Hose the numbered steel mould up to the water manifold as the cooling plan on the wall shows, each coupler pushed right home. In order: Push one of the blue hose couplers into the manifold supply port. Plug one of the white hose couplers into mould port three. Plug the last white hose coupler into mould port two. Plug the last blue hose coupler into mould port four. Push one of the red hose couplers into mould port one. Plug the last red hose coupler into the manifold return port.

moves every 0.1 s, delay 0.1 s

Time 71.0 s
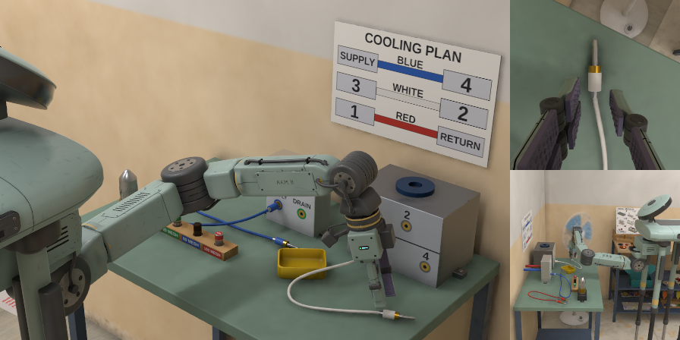C525 R559718580522597494472500404030e468682623

R503514499e505501496
R501512500
R500508500500500500500
R500506500
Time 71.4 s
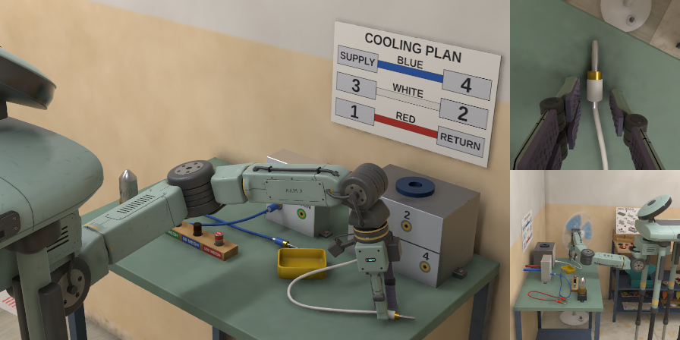C525 R560723579519598494472500404030e469683622

hold
R500501500
R500501500500500500470
hold
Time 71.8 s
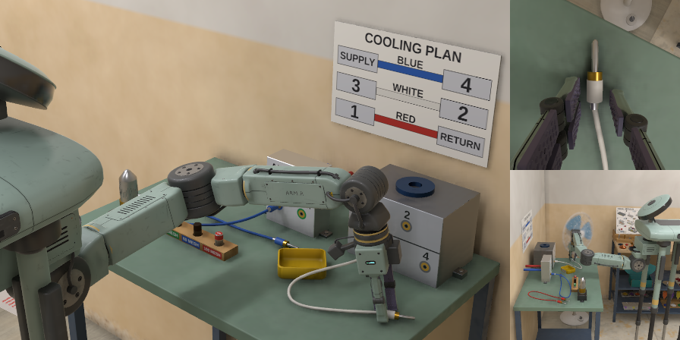C525 R560724579519598494472500404028e469683622

hold
hold
hold
hold
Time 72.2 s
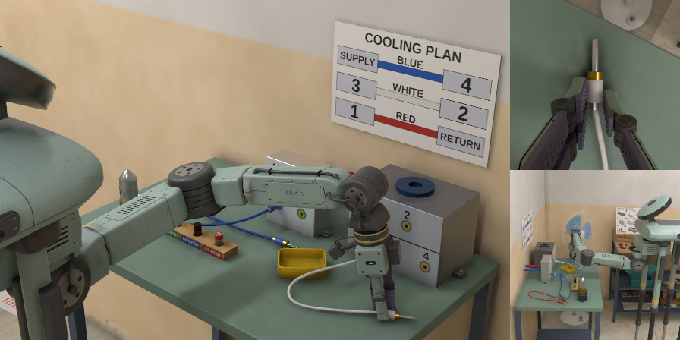C525 R560724579519598494472500404015e469683622

hold
hold
hold
hold
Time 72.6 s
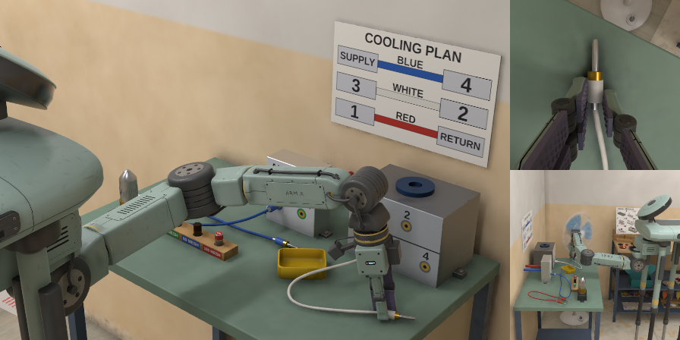C525 R560724579519598494472500404015e469683622

R500488500500498500500
R500476500500495500500
R499467501501486499500
R499465503502476499500e501472493
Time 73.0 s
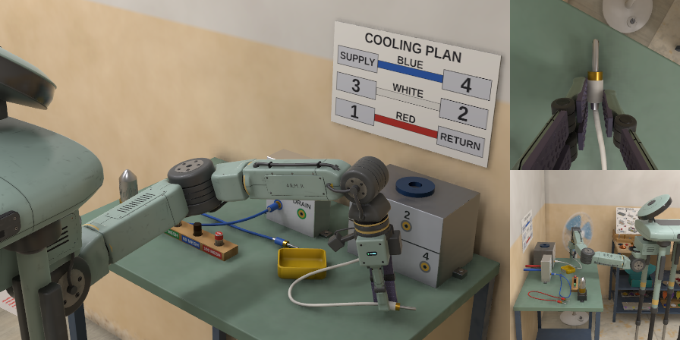C525 R560715580520598497483500401015e470679621

R499467507501471499500
R499470512500470499500
R498477518500470499500
R498481523499469499500
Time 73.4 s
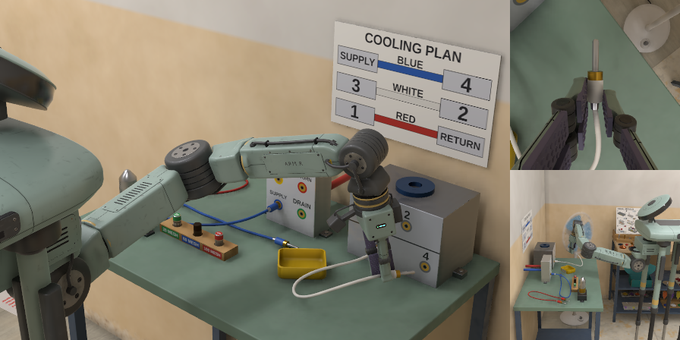C525 R559702585521598507528501404015e469669619

R500486527499470500500e497487498
R502490529499471501500e499488496
R505494526499475501500e503493494
R508497523500480501500e506496492
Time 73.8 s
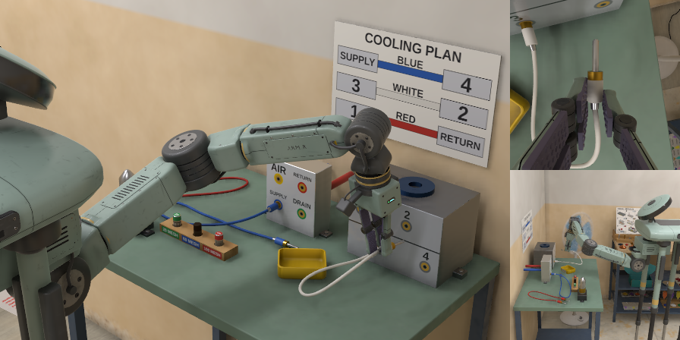C525 R560697597515598513565500424015e469665617

R509499518500487500500
R507499514500492500500
R503500508
hold
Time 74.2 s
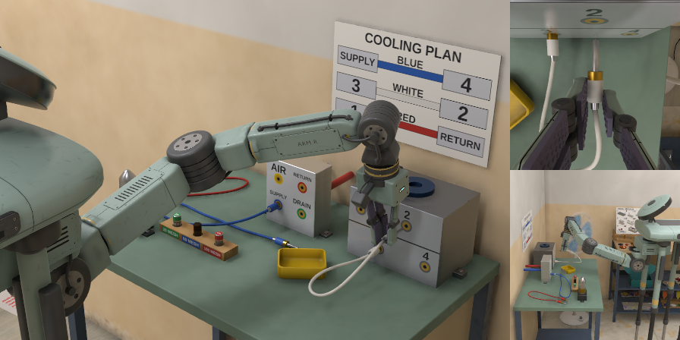C525 R563697603513598515575500434015e471664615

hold
hold
R501500500
R502500501
R502500502501499500500
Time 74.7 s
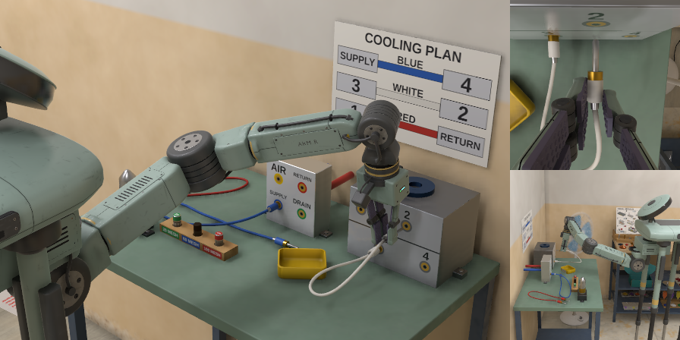C525 R563697603513598515575500434015e472664615

R503500503
R503500504
R503500504
R503500505
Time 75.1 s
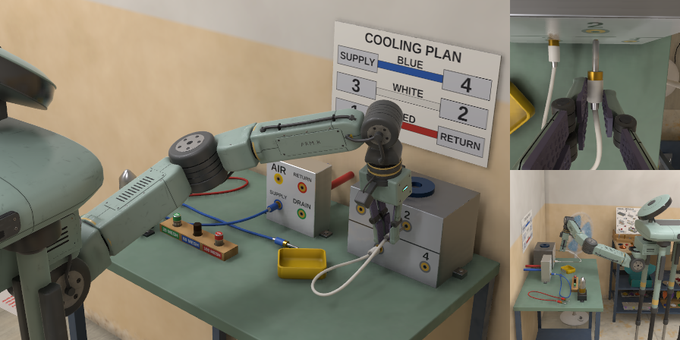C525 R564697604513598516576500435015e473664614

R504500504
R504500504
R503499504
R503499503
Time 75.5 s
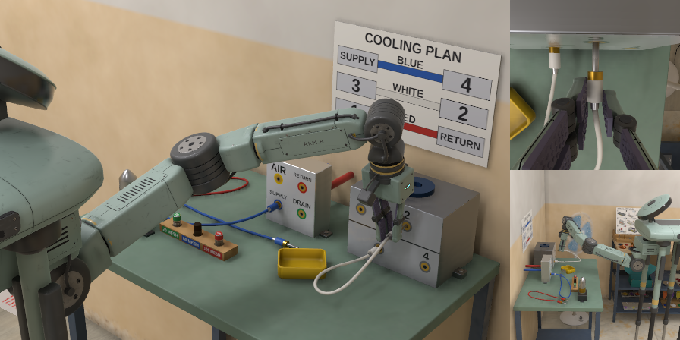C525 R566697606513598515576500435015e474665613

R502500502
hold
hold
hold
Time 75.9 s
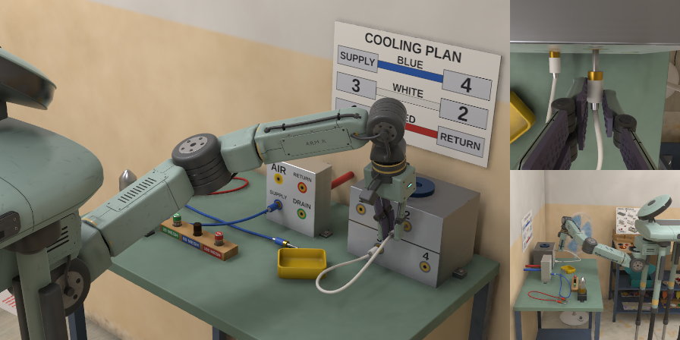C525 R567697607513598516576500435015e474665613

R503499503
R505499507500500499500
R507500509
R508500511502500498500
R509500511
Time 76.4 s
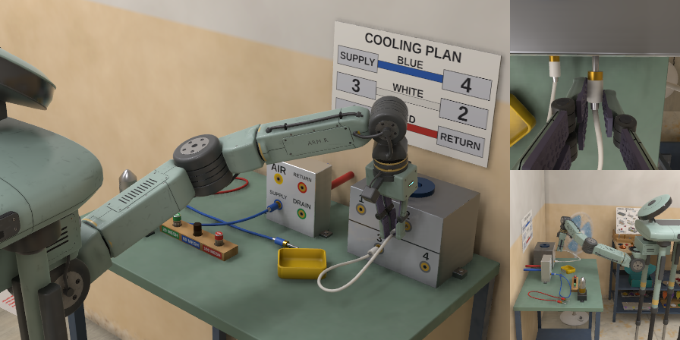C525 R568697609513598515576500435015e475665611

R511500514
R512500516503500497500
R513501517
R510501513503500496500
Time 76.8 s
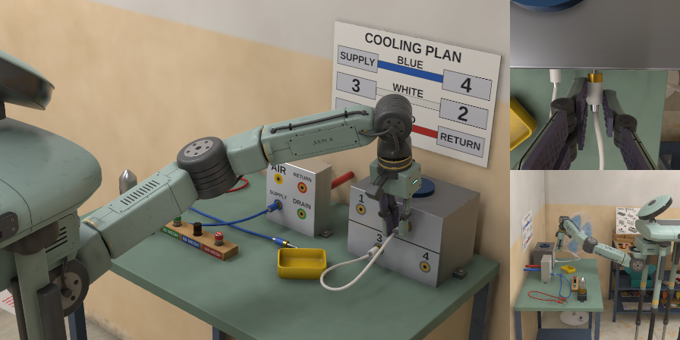C525 R570697611512598515576501434015e478665609

R508500511
hold
hold
R505500507502500497500
R502500503501500498500e495496504
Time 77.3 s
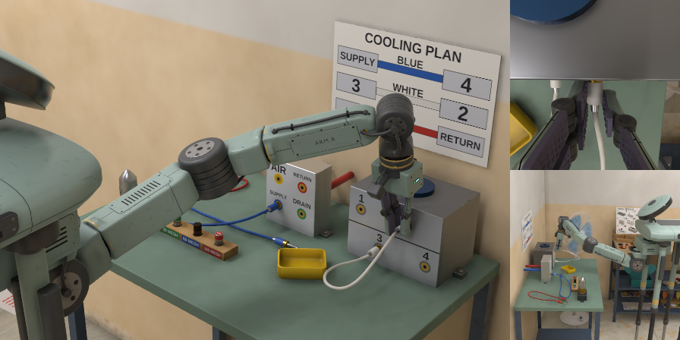C525 R571697611512598515576500434015e478665609

R499500500
R498500499501500499500
R498500498
hold
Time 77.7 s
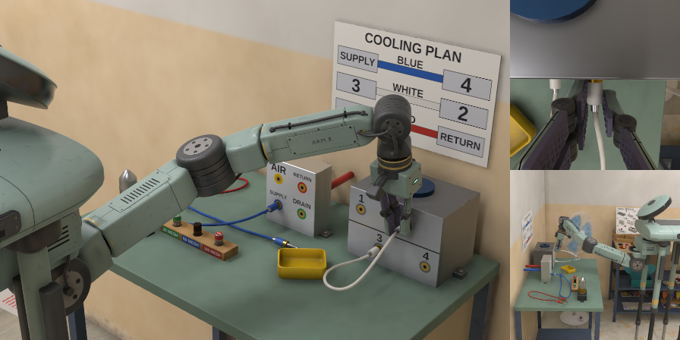C525 R571697611514598516575500434015e476664611

hold
R500499500500500500500
hold
hold
hold
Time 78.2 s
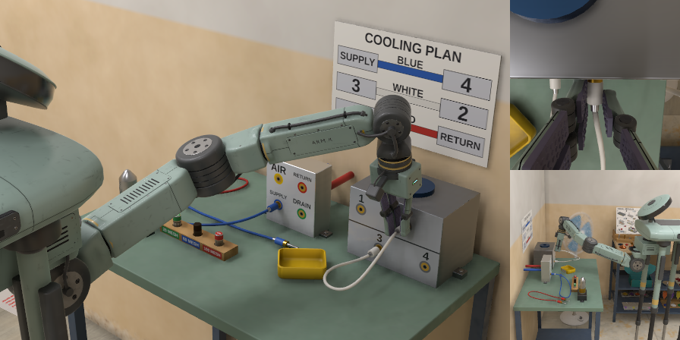C525 R571697611514598516575500434015e476665610

R499499499500500500515
hold
hold
hold
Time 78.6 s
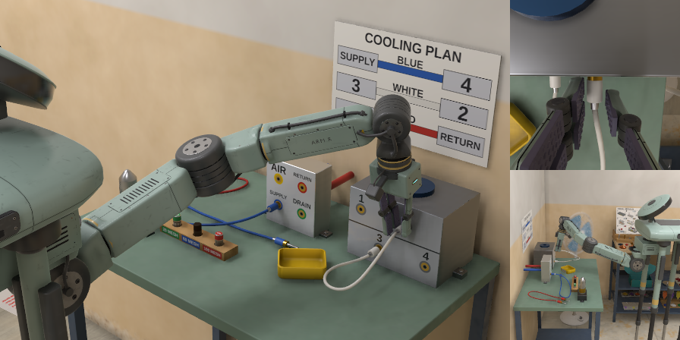C525 R570697611514598516575500434029e476664611

hold
hold
R498496499500501500500
R491486496499503501500
R481481499500508499500
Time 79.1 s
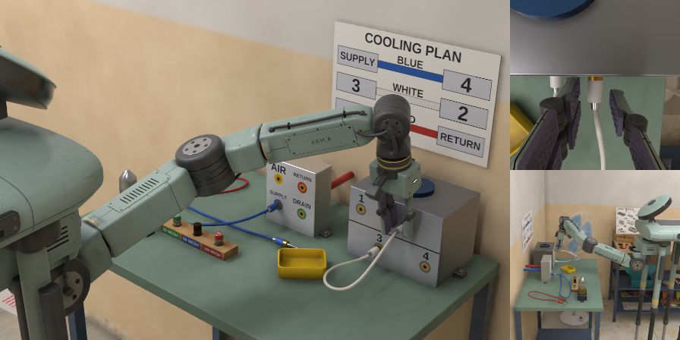C525 R569696611514598516575500434030e475663611

R467487511501518496500
R457497523503526495500e444505549
R456504528506530495500e441509545
R458507528508531496500e443513537
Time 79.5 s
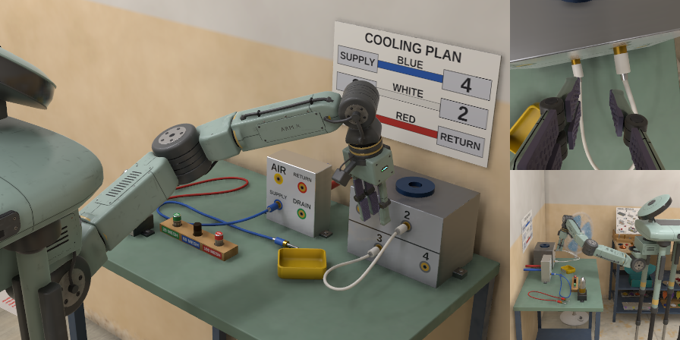C525 R555691617524596514552499415030e454665629

R460509527509531500500e450514528
R462509528508531503500e457514521
R464509528506531506500e465512515
R465509528503531508500e472512511
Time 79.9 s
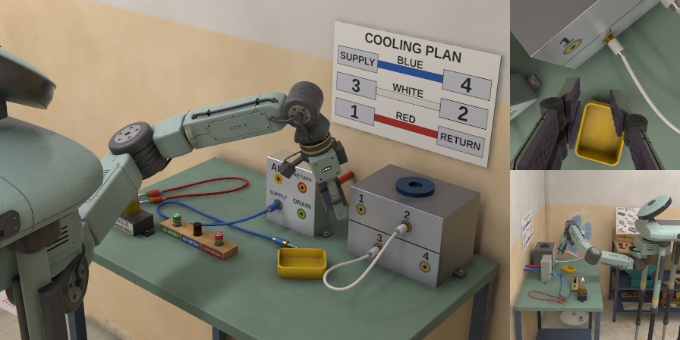C525 R537695629531594513507511401030e434670639

R464509528499531509500e476513509
R463509529495531508500e478516508
R462510531493530505500e476514507
R463513530493526503500e474507505
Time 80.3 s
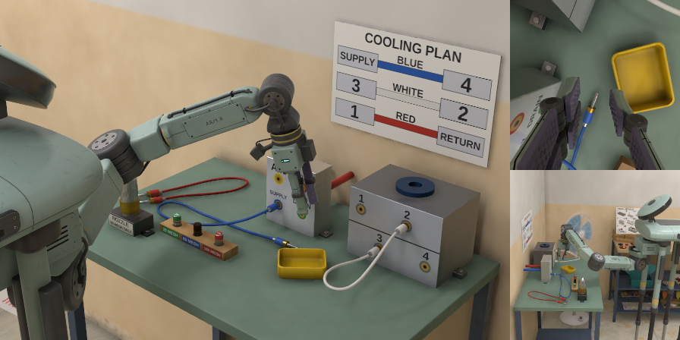C525 R521699641523597497460506409030e423677642

R468519525495517501500e474507504
R478522517498509500500
R489522508
R497517502
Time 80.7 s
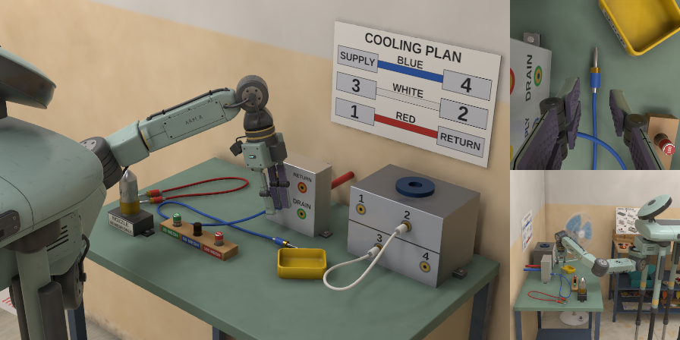C525 R509707651520597486440501420030e414682644

R500508500
hold
R500500500
hold
R501504499500500501500
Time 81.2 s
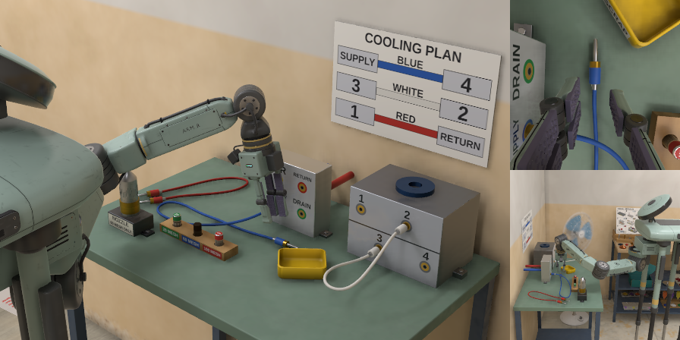C525 R509710651520597486440501420030e414683644

R503512497
R505519496501500502500
R506521497502501502500e503504500
R505520497502501502500
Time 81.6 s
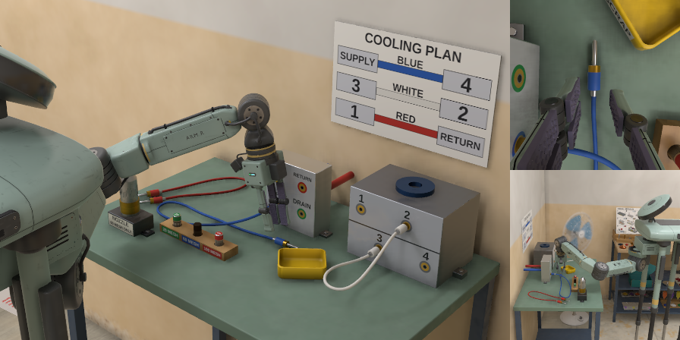C525 R511717649517598487440500420030e415686644

R502516498
R500514499
R500510501
R500505500
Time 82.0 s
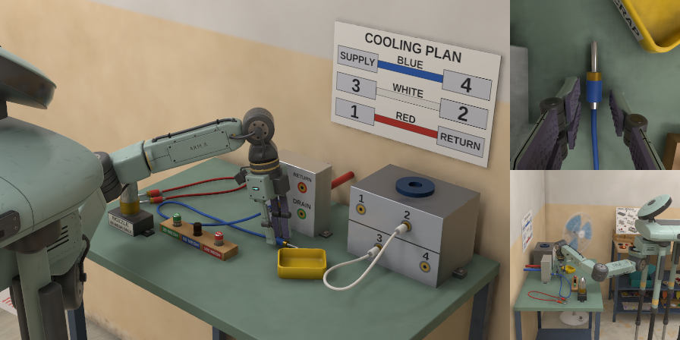C525 R511724649516598488440500420030e415688644

R500502500
hold
R500501500500500500470
hold
hold
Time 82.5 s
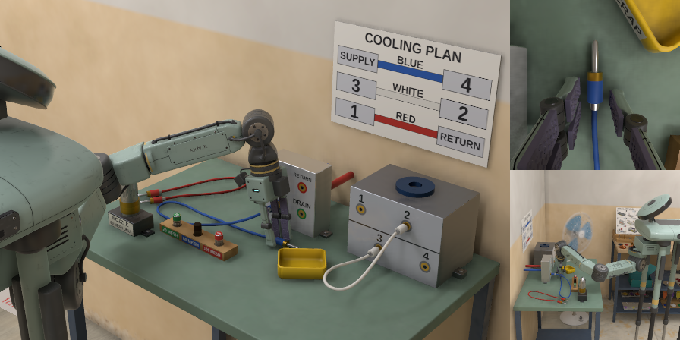C525 R511724649516598489440501420029e415689644

hold
hold
hold
hold
